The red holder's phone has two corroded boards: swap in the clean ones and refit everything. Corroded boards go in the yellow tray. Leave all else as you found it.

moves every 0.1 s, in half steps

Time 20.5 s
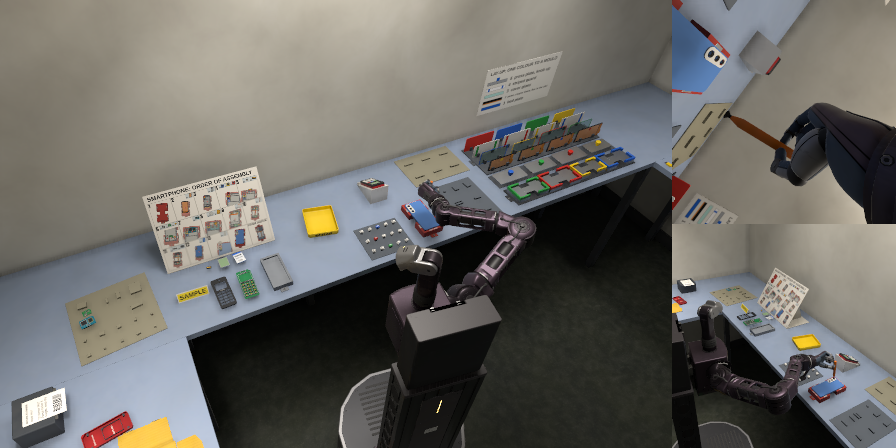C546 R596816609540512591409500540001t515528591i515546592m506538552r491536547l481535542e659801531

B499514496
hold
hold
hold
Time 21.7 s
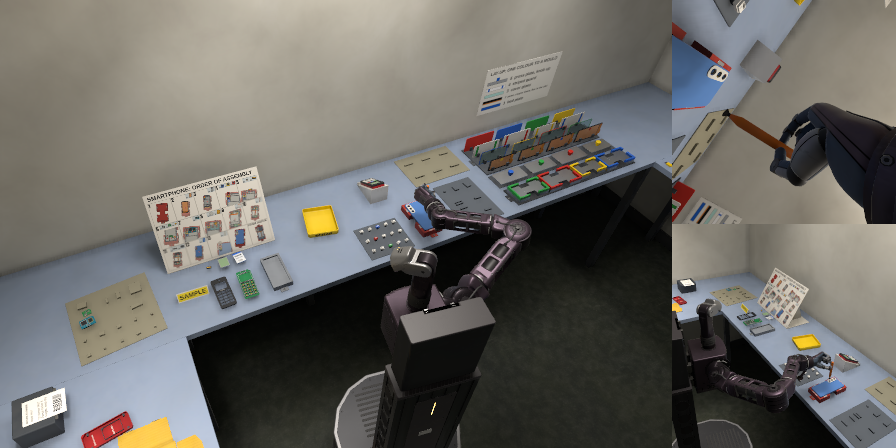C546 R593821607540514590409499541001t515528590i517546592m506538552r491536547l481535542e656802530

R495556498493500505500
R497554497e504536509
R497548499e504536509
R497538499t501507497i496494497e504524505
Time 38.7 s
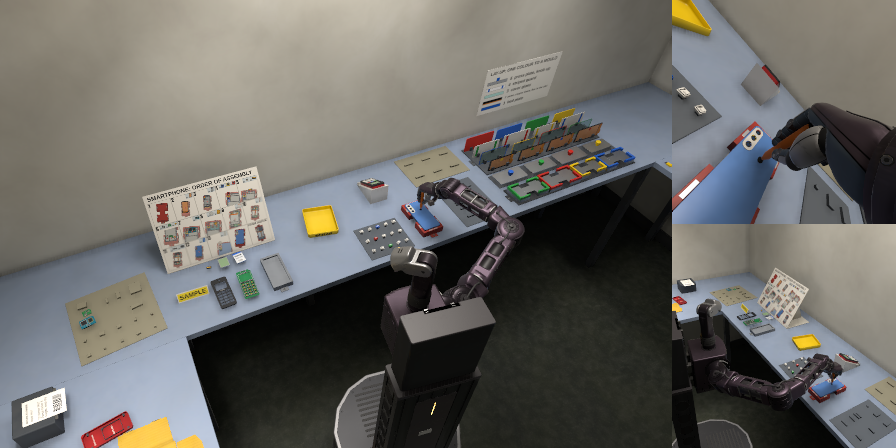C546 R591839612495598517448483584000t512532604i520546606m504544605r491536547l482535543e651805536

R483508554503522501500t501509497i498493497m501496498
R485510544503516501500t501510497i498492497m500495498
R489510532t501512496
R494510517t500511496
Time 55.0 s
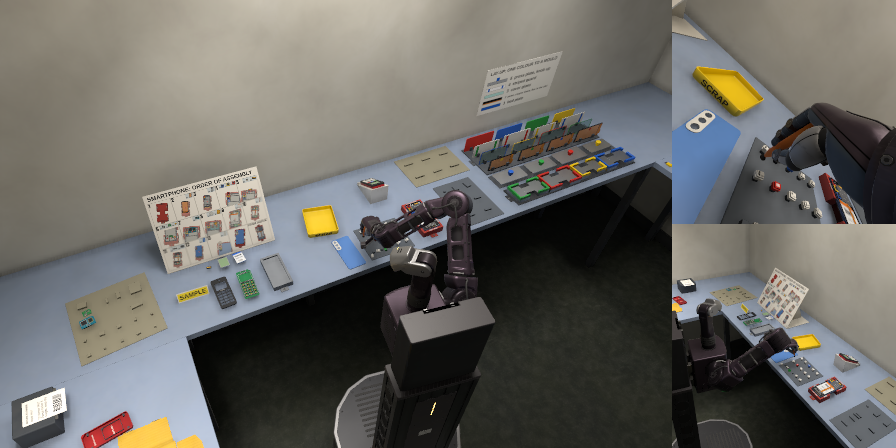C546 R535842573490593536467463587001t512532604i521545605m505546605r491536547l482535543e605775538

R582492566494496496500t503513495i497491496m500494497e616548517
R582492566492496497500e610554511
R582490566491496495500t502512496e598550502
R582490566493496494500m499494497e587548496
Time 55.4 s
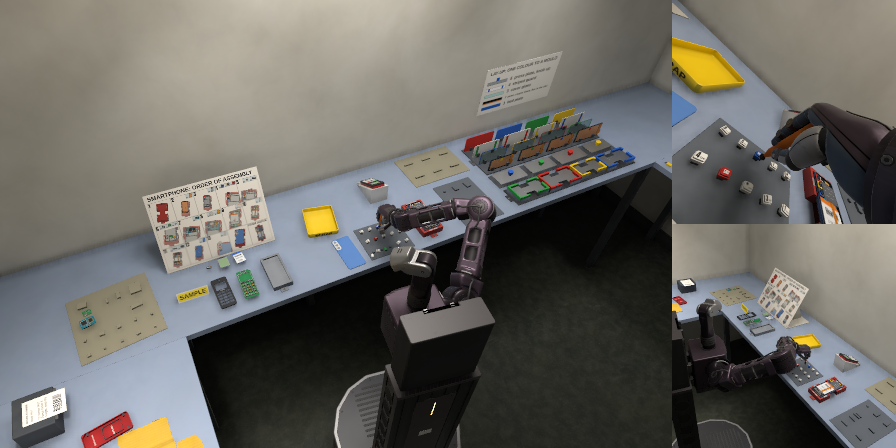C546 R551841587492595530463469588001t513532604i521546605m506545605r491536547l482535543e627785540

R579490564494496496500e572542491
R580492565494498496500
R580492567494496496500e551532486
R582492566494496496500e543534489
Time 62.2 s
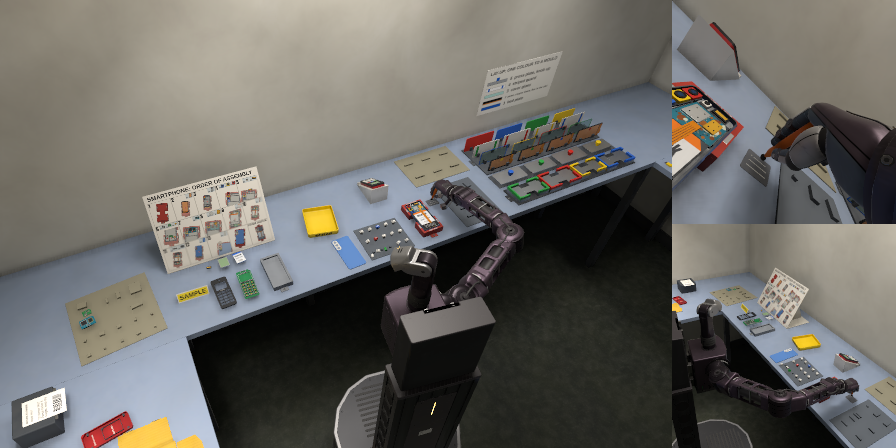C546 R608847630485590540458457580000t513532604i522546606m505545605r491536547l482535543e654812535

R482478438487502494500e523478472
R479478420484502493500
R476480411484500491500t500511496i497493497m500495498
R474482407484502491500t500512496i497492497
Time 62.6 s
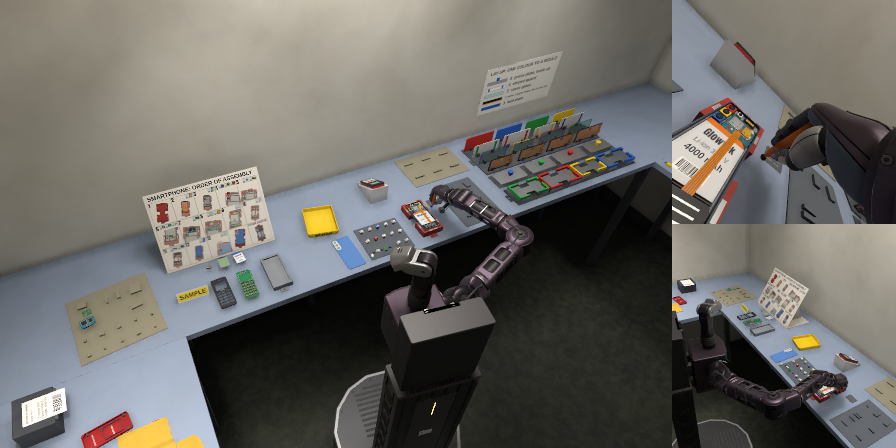C546 R605844614490594531457468584000t513532604i521546606m505545605r491536547l482535543e659808529

R474482407482502492500t501513495m500494497
R476484411480502493500
R477490419480500493500
R481502436487500494500t501512496
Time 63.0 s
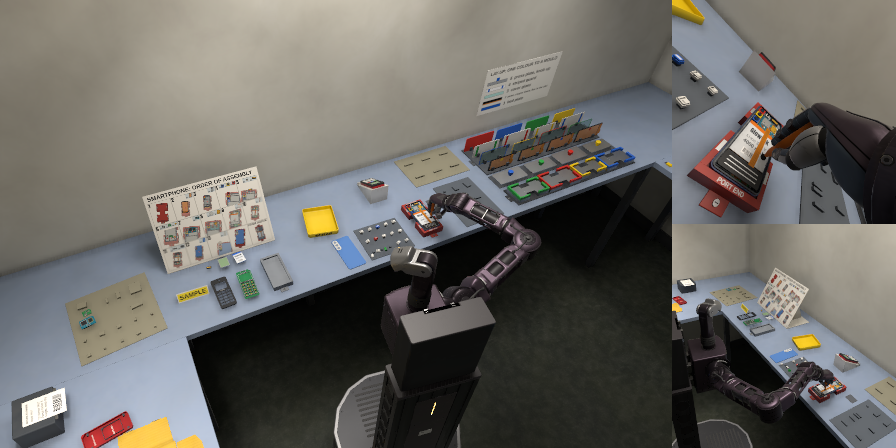C546 R601841597495598520457480588000t513533604i521546606m505545605r491536547l482535543e663807524

R486510454
R492514475e507502491
R497514488t500508497i497493497m500496498
R499512496
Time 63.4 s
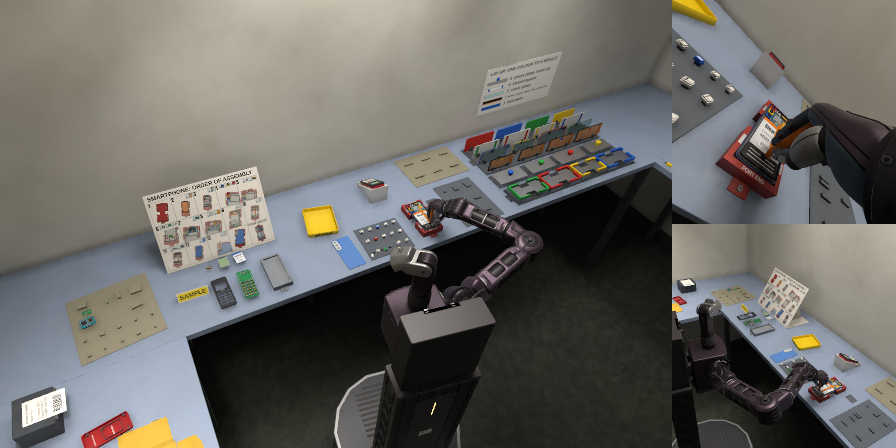C546 R600844593496598519457481588000t513533604i521546606m505545605r491536547l482535543e665808522

R497510499
R497510499497500499500t501509496i498492497m500495497
R498508501t501511496i498491497m500494497
R498504501t501512496m500493497
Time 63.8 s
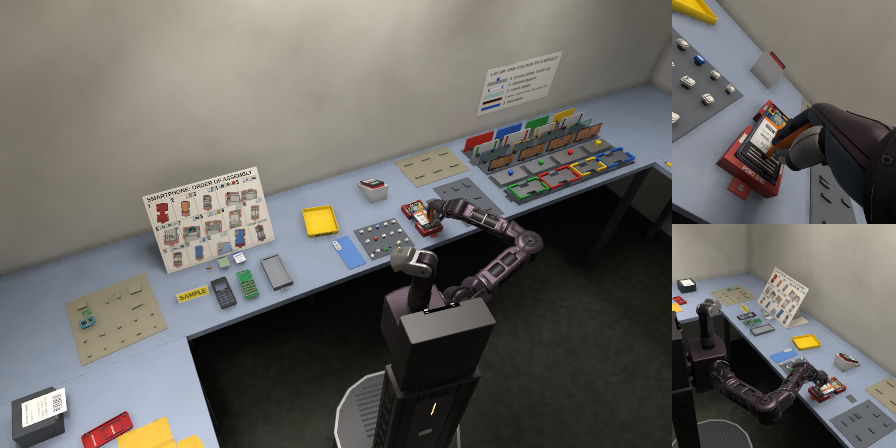C546 R600844593496598519457481588000t513533603i521546606m505546605r491536547l482535543e664808522

R497500499
R497496499
R497494499
R497490499
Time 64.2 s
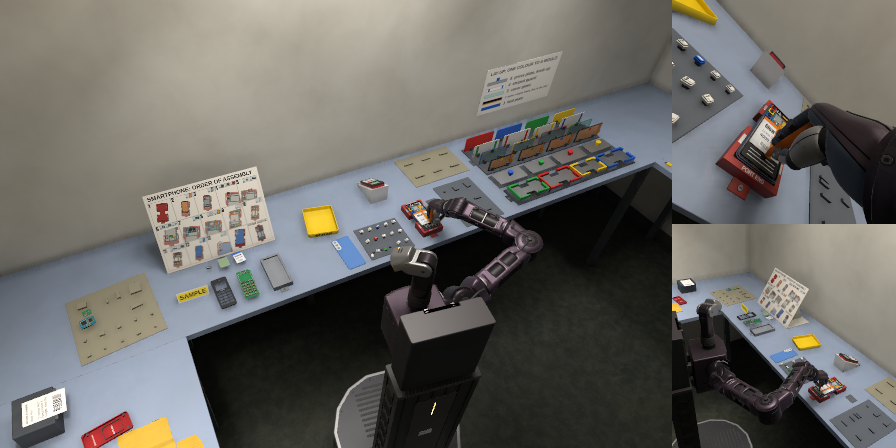C546 R600844593496598518457482588000t513533604i521546606m505545605r491536547l482535543e664808522

R499486498
R499480498
R499482498
R498484501
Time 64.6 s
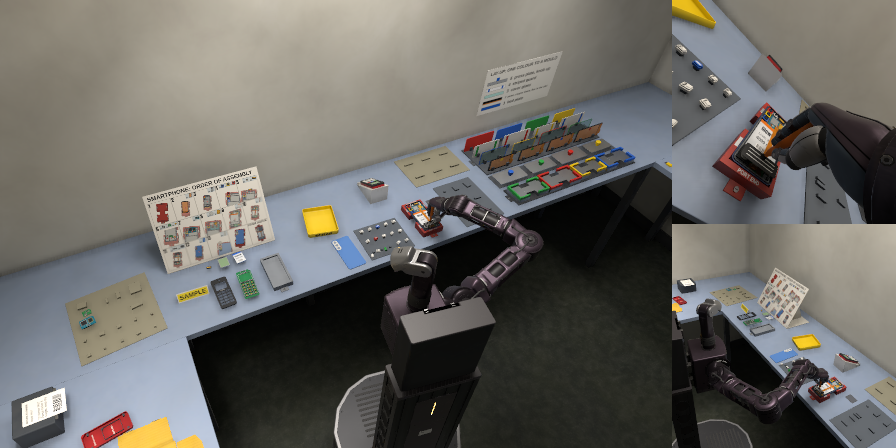C546 R600840593496598518457482588000t513533604i521546606m505545605r491536547l482535543e664807522

R497486499
hold
hold
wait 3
R510500503
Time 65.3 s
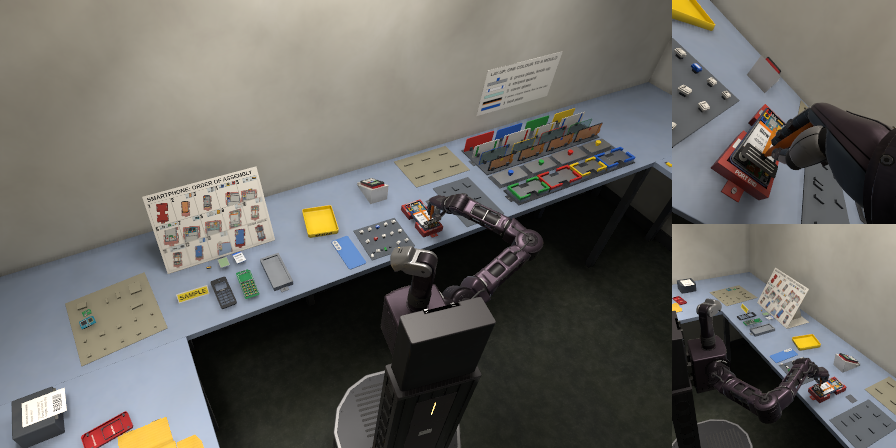C546 R600839593496598518457482588000t513533604i521546606m505545605r491536547l482535543e664806522

R524502506
R548506513
R568508520
R586510526502500499500
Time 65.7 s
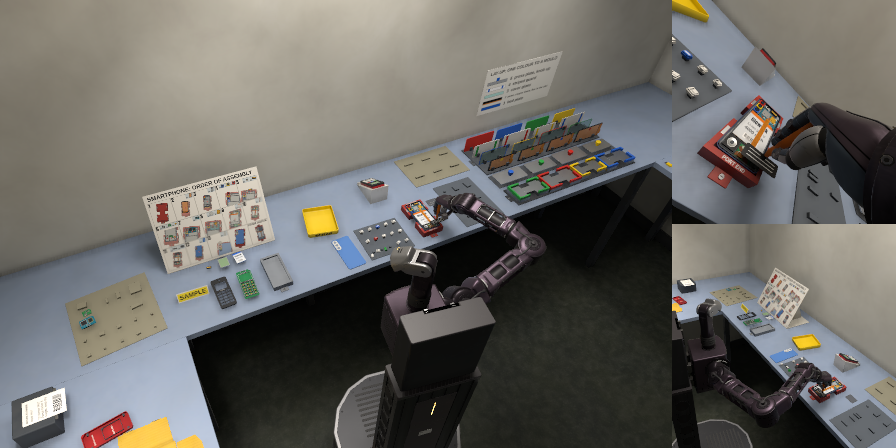C546 R608840596496598518457482588000t513533604i521546606m505545605r491536547l482535543e667810520

R590514527
R580524522
R560536515
R532544509
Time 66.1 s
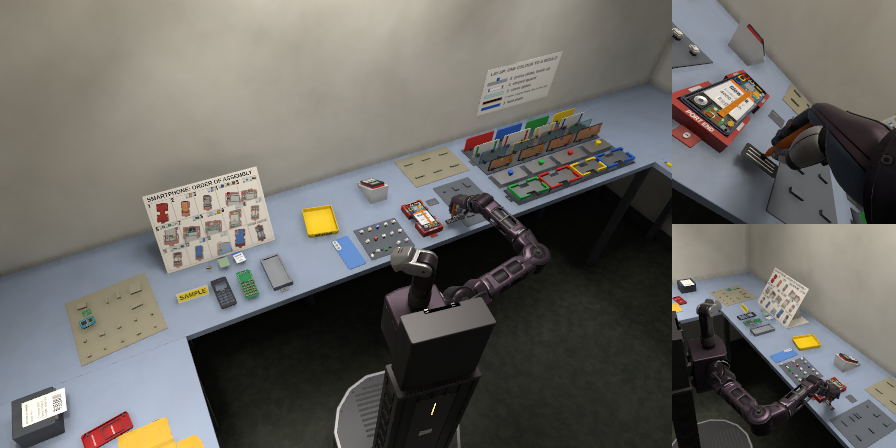C546 R624845600496598519457481588000t513533604i521546606m505545605r491536547l482535543e670815515

R512544502
R500534500
R497520499
R497514499
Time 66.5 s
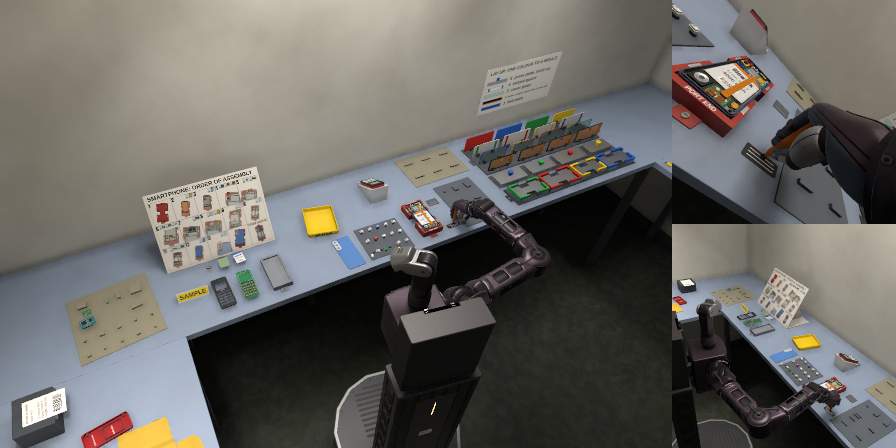C546 R626851601496598519457481588000t513533604i521546606m505545605r491536547l482535543e671817515

R499514498502502499500t501511496i498492497
R502516493513502506500t501512496
R504516488524500512500i497492497
R505516485533500517500
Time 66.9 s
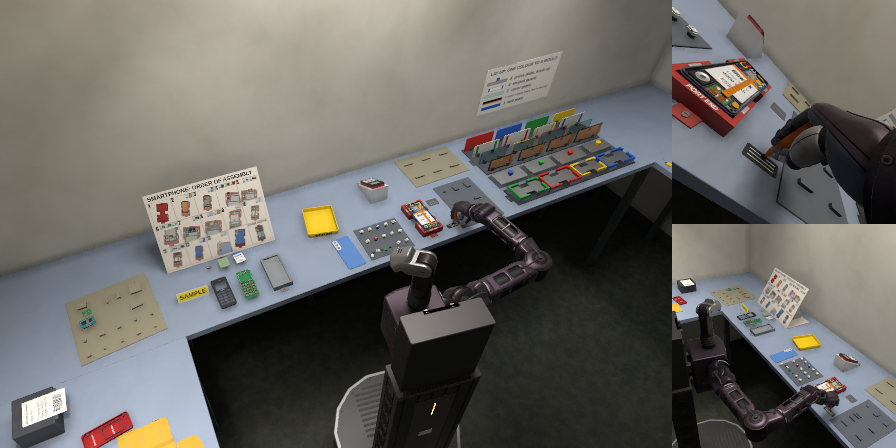C546 R626852600493596528458471586000t513533604i521546606m505545605r491536547l482535543e673821511

R506516487532500515500
R503516490521500511500
R499512496
R497504499
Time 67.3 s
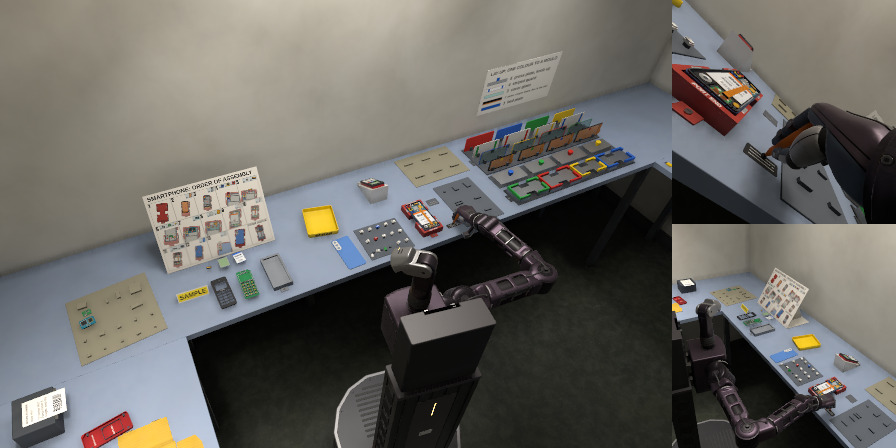C546 R627852598486589544461454580000t513534604i521547606m505546605r491536547l482535543e676826504

R498496501
R498488501
R497482499
R497482499
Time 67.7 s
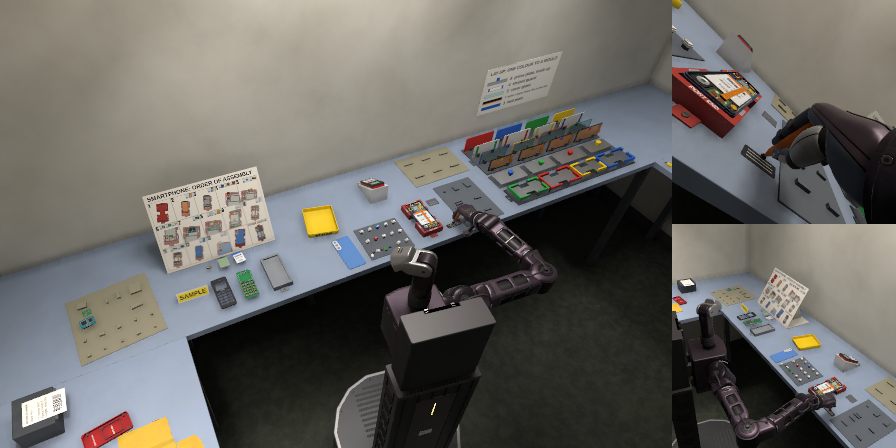C546 R627850598486589542461455581000t513533604i521547606m505545605r491536547l482535543e676826504

R497486499
hold
hold
hold
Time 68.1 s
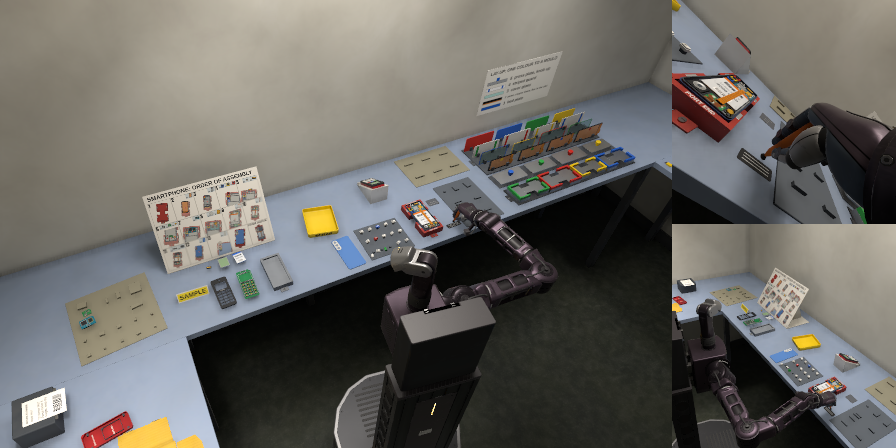C546 R627849598486589543461455581000t513533604i521547606m505545605r491536547l482535543e676826504

hold
hold
hold
R498500501
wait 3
R487494501497500499500
R474490504494500496500
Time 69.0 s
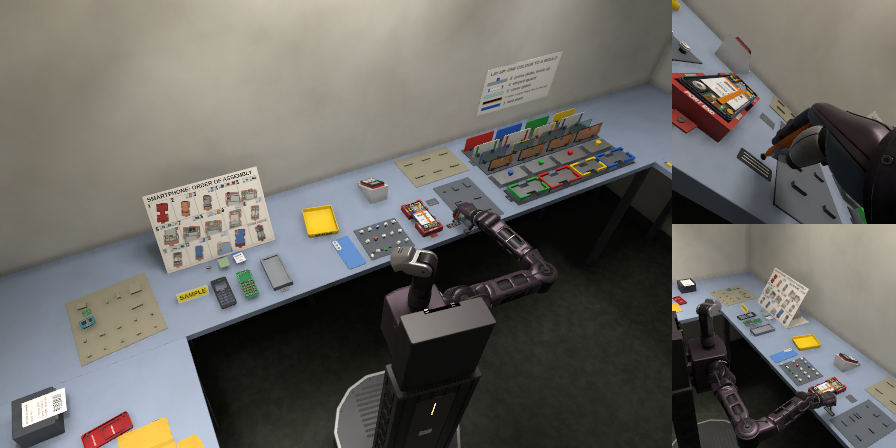C546 R626849599486590542461456581000t513533604i521547606m505545605r491536547l482535543e676825504

R449480512489500494500t499511495m500493496
R429474517484500491500
R412466522479498491500e455438578
R406466522477498490500e444426580
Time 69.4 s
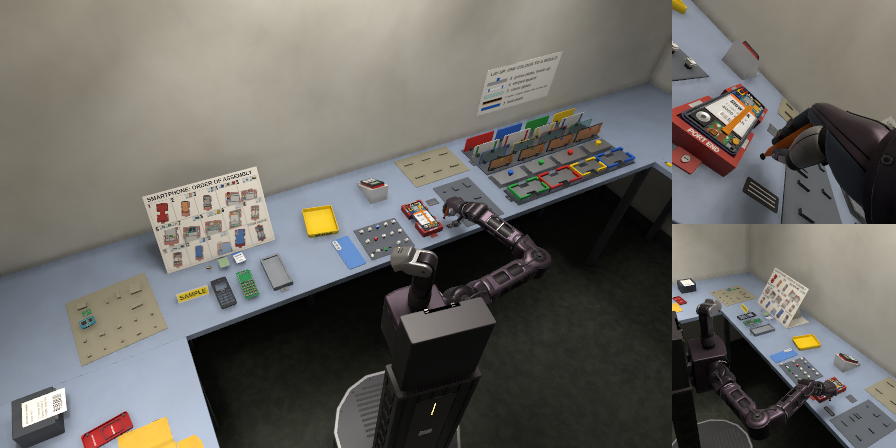C546 R614844601490594532458467585001t513533604i521547606m506545605r491536547l482535543e670817516

R409470521476500488500
R419482519478500487500
R441502513484500491500
R462518507
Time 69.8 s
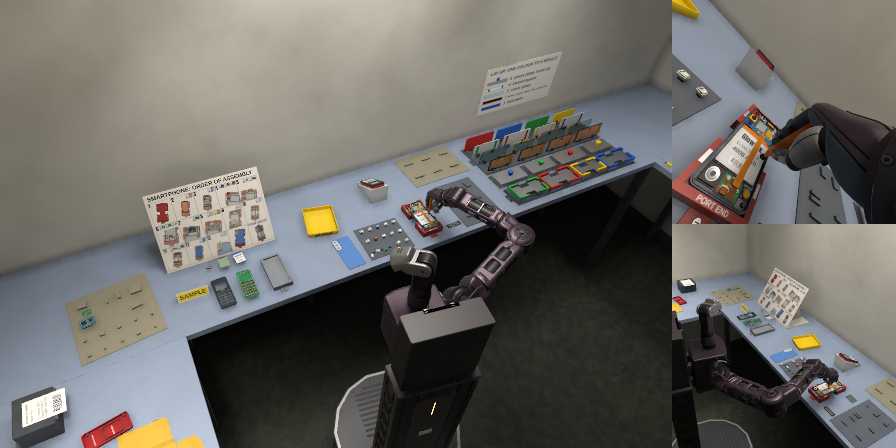C546 R598841605498598518456483588001t513533604i521547606m506545605r491536547l482535543e658805529

R481522501500500500500
R493518498
R497510499
R499510498
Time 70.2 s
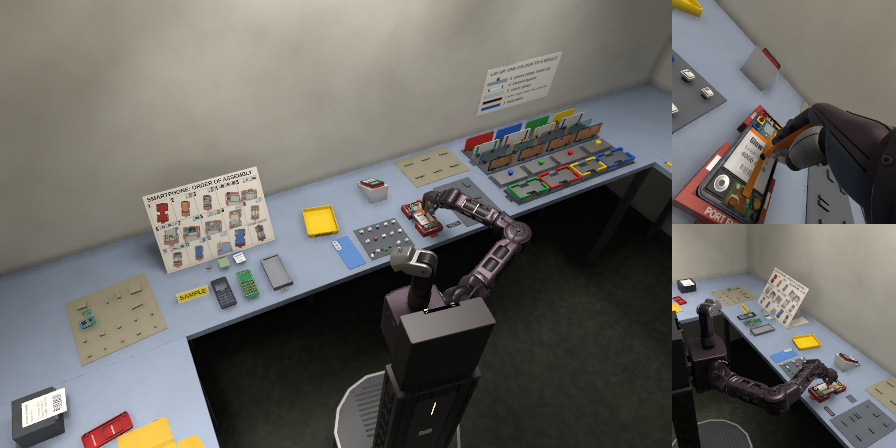C546 R596844605498598518456483588001t513533604i521547606m506545605r491536547l482535543e657805531

hold
hold
R500504500
R500500500
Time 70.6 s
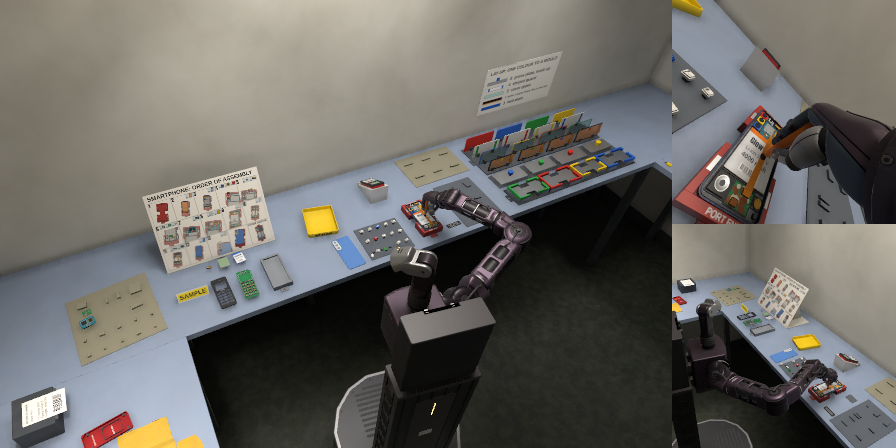C546 R596844605497598518456482588000t513533604i521547606m506545605r491536547l482535543e657806531

R500496500
R499494498
R499490498
R499486498
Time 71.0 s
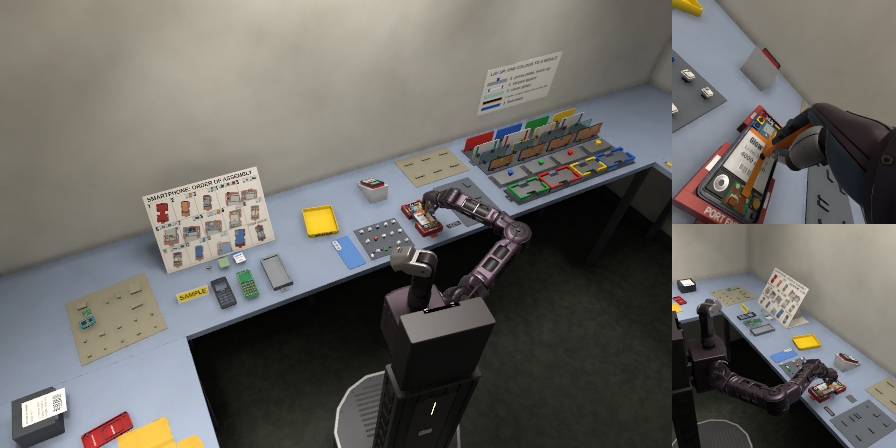C546 R596844605498598518456483588001t513533604i521547606m506545605r491536547l482535543e657805531

R497480499
R497482499
R497482499
R499486498
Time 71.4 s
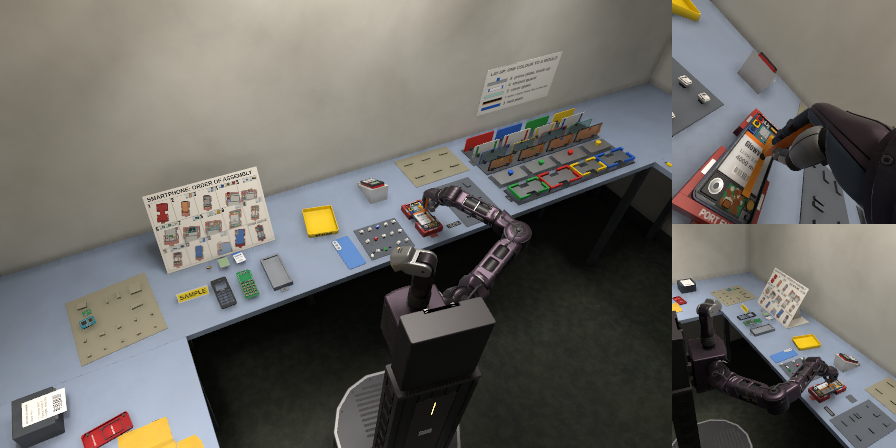C546 R596840605498598518456483588001t513533604i521547606m506545605r491536547l482535543e657804530

hold
R499496498
hold
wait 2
R507496502
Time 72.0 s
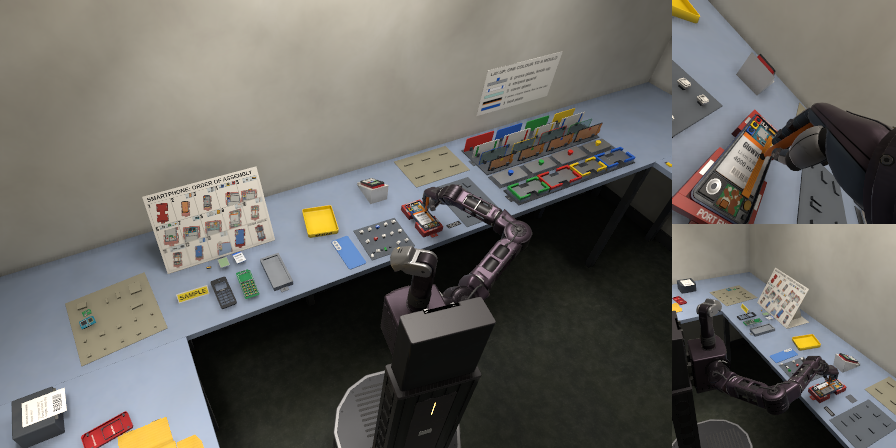C546 R596839605498598518456483588001t513533604i521547606m506545605r491536547l482535543e657804530

R521494509
R545500521
R564512531e513512490
R566530532t498511496i498492497
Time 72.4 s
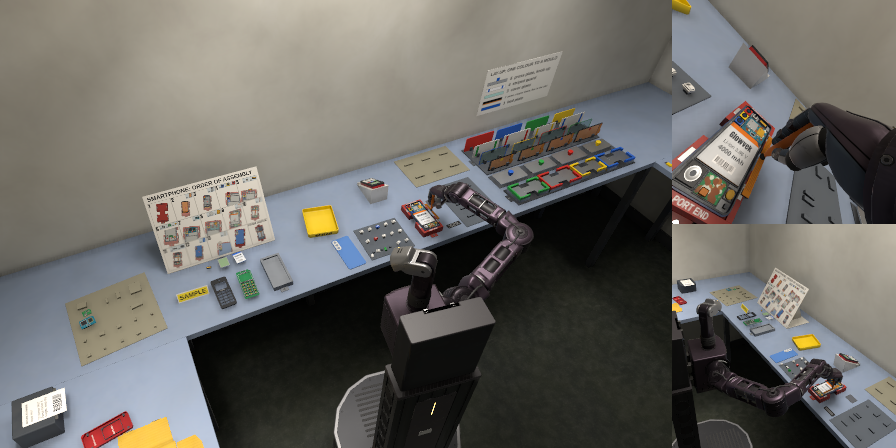C546 R604840609497598518456483588001t513533604i521547606m506545605r491536547l482535543e658806529

R555542526499502498500
R536550516
R518546508
R505534502
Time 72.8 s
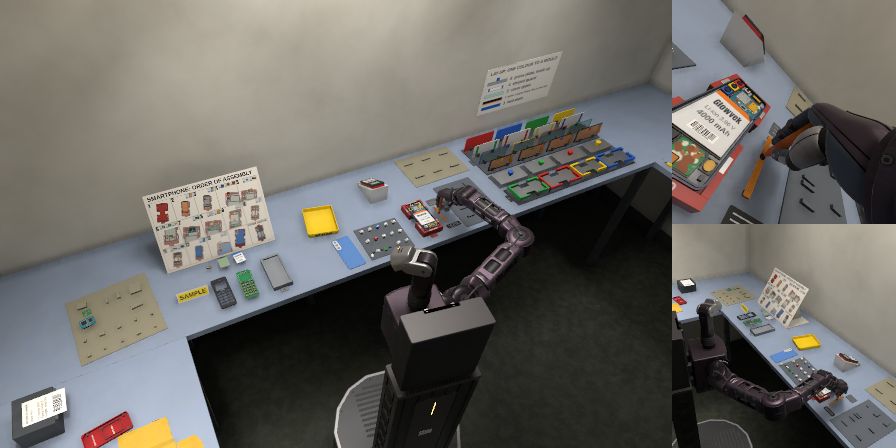C546 R613849613498599517457484589001t513533604i521547606m506545605r491536547l482535543e660810529

R499520498
R499510498
R501508497503500501500
R504510494514500507500
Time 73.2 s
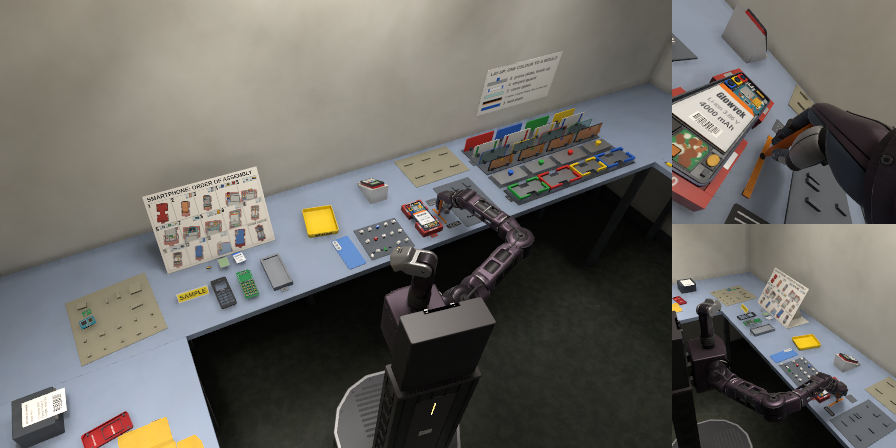C546 R613851613498598518457483588000t513533604i521547606m506545605r491536547l482535543e660811529

R506510487527500513500
R507510484534500517500
R507510484534500515500
R502510488521500511500
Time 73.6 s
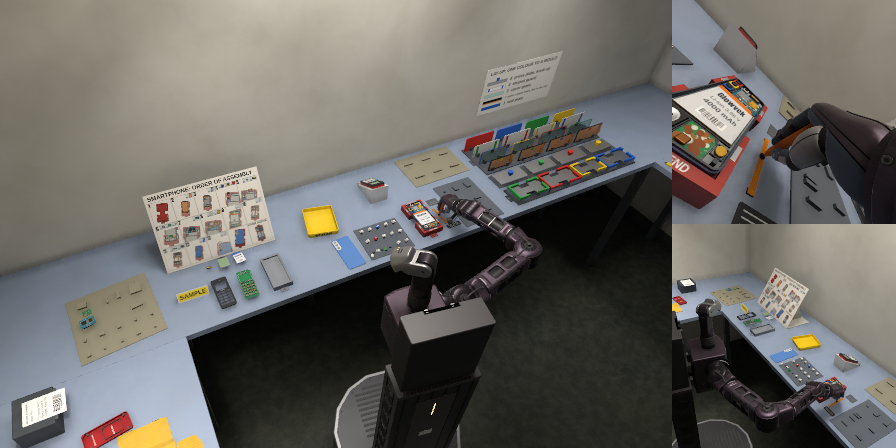C546 R614851611489592538459461583000t513533604i521547606m506545605r491536547l482535543e667817521

hold
R497502499
R497496499
R497490499
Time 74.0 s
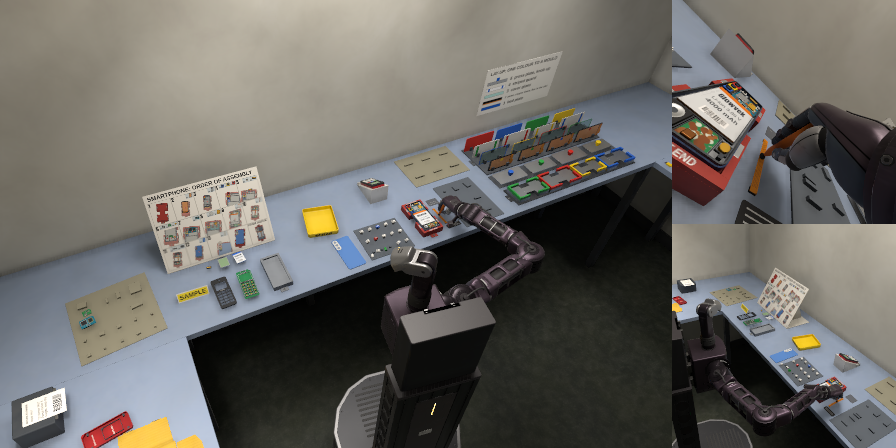C546 R614851611486590542460457581000t513533604i521547606m506545605r491536547l482535543e668818519

R497484499
R497482499
R497486499
hold
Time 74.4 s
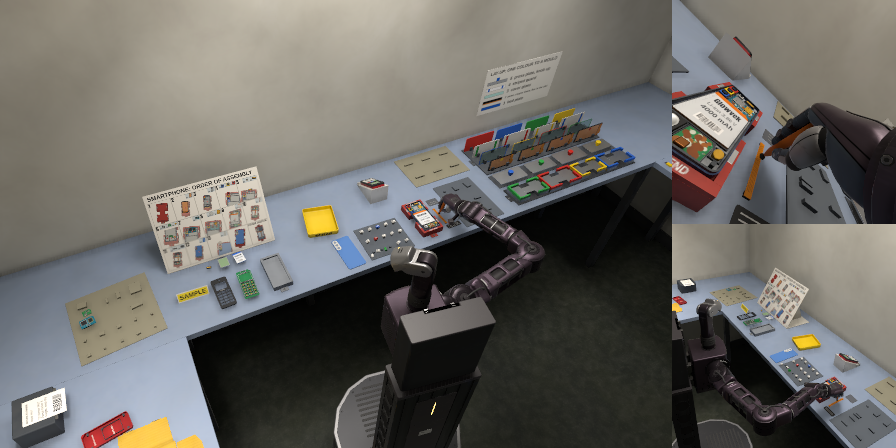C546 R614848611486590541460457581001t513533604i521547606m506545605r491536547l482535543e668818519

hold
R499498498
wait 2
R491492499499500498500
R482484503497500497500
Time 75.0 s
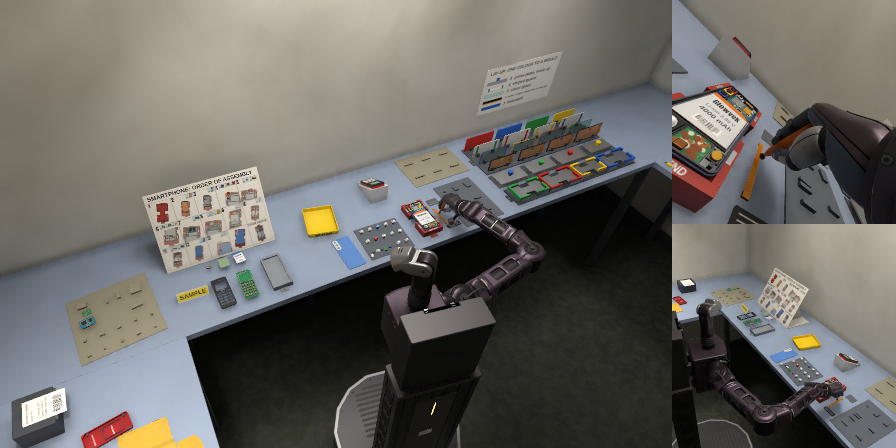C546 R614848611487590541460457581001t513533604i521547606m506545605r491536547l482535543e668817520

R462478508491500495500e477472528
R446474515486500493500e460458546
R425470521480500488500e439446563
R411470524476500488500t500511496m499492496e424444569
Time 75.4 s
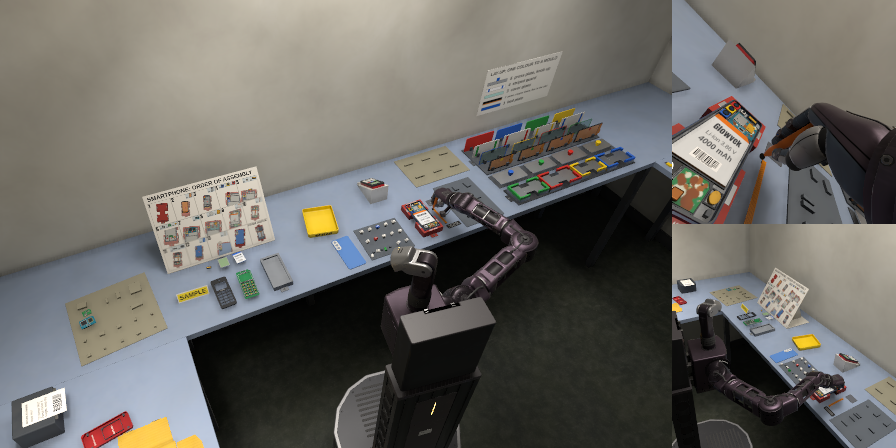C546 R604843613491594533458466585001t513533604i521547606m506545605r491536547l482535543e661810528

R411476524476498488500e418448565
R425490521479500489500
R448508514486500493500
R466522507
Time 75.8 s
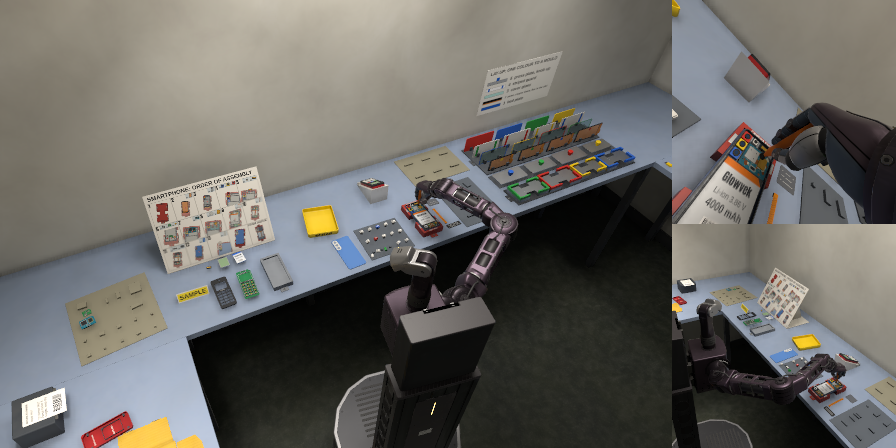C546 R589841617498598519456482588000t513533604i521547606m505545605r491536547l482535543e646802539

R484522502
R493516498
R497510497
R499508496
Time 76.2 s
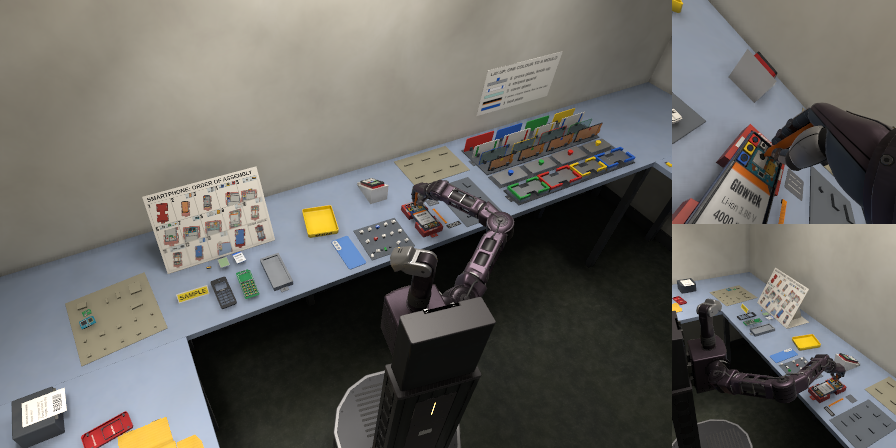C546 R588845618498598519456482588000t513533604i521547606m505545605r491536547l482535543e645803540

R499510498
R499508498
R499504498
R499500498
R499496498
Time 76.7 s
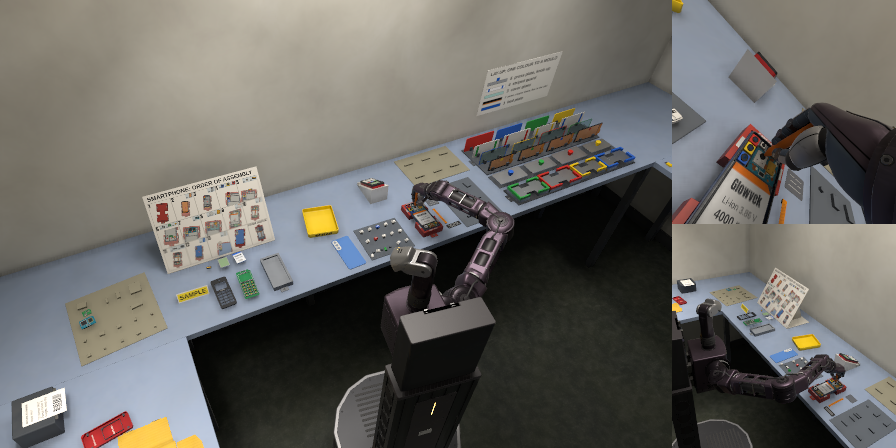C546 R588845618498598519456482588000t513533604i521547606m505545605r491536547l482535543e645803540

R499494498
R497490499
R497484499
R499480496
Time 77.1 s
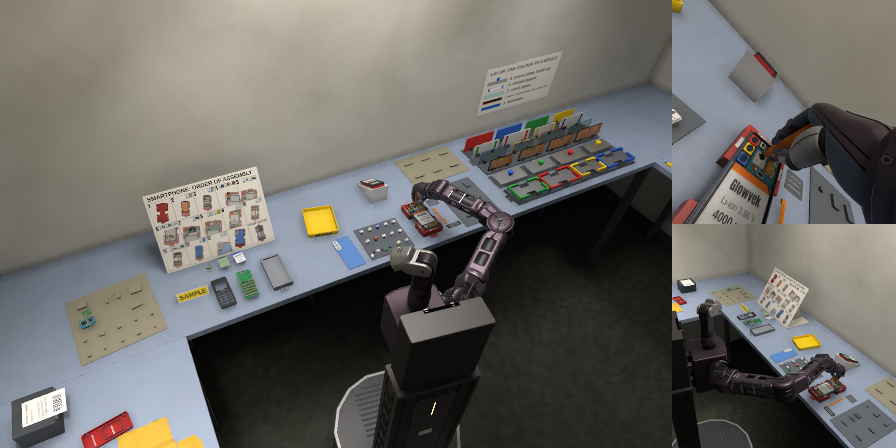C546 R588844618498598518456483588001t513532604i521547606m505544605r491536547l482535543e645803540

R499474496
R500480496
R499486498
hold
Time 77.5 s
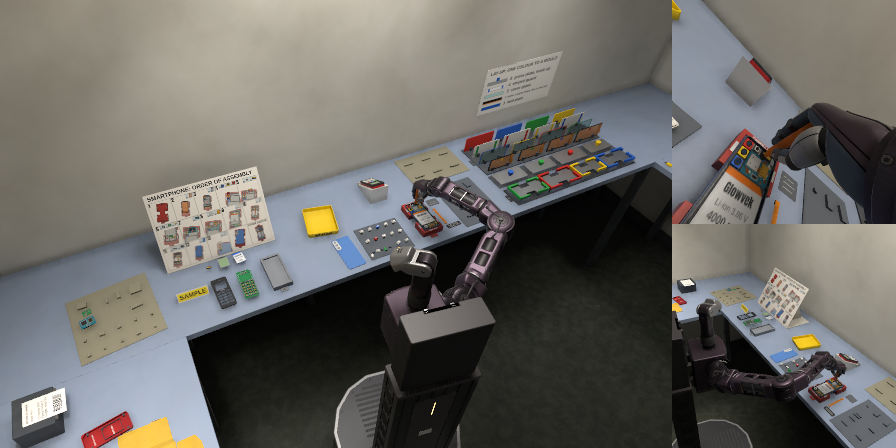C546 R588840618498598519456482588001t513532604i521547606m505544605r491536547l482535543e645802539

hold
hold
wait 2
R500504500
R501510502
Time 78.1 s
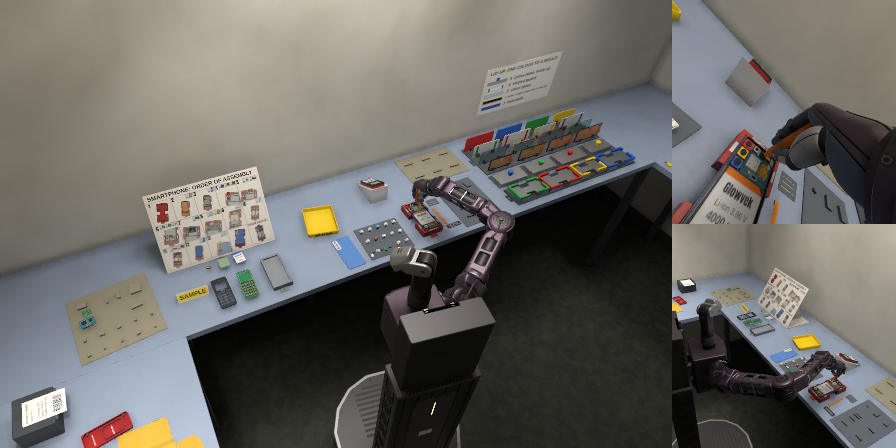C546 R588840618498598519456482588001t513532604i521547606m505544605r491536547l482535543e645802539

R503518503502500499500
R506522504
R505520502
R500514500
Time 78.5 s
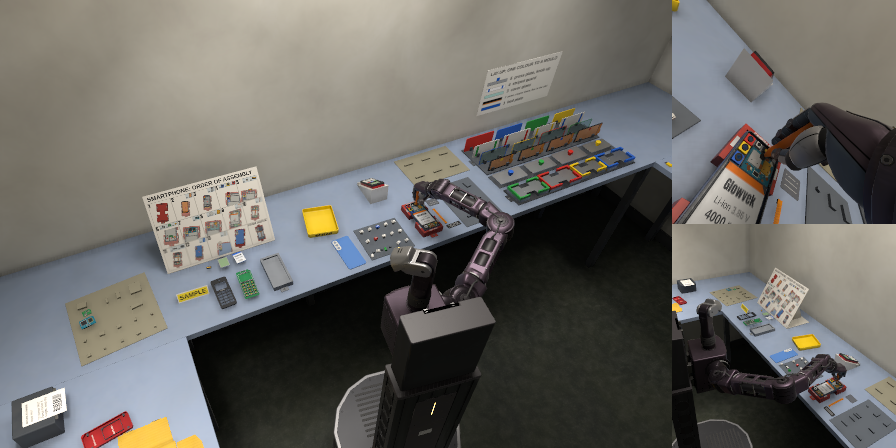C546 R589844619498598519456482588001t513532604i521547606m505544605r491536547l482535543e645804540

R497510499501500502500
R497508497
R499508498
hold
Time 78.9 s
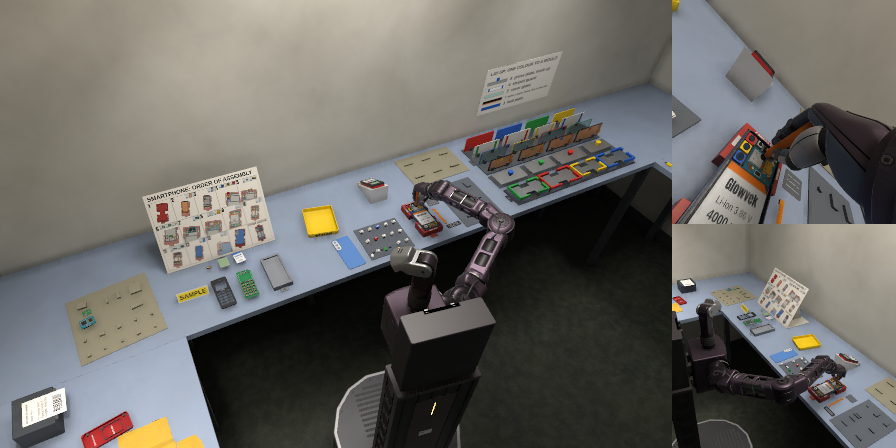C546 R589845619497598520456481588000t513532604i521547606m505544605r491536547l482535543e645804540

R499504498
R499500498
R497496499e497492499
R497494499
R497490499
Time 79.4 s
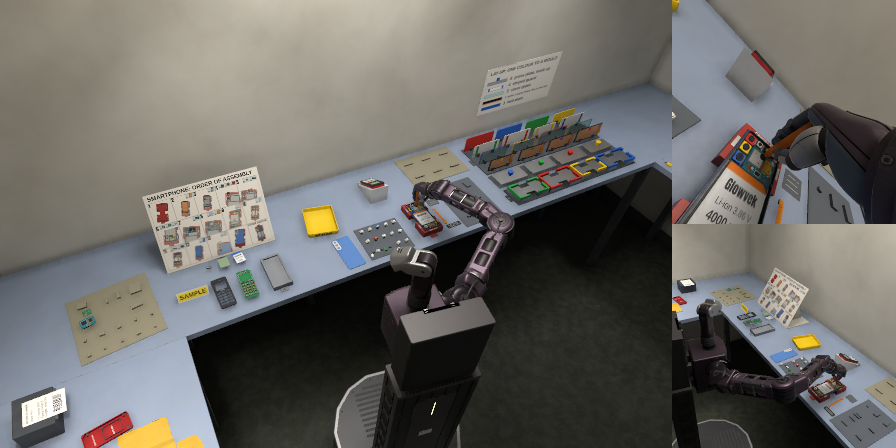C546 R588844619498598520456481588000t513532604i521547606m505544605r491536547l482535543e645803540

R499486498
R499482498
R499482498
R499482498
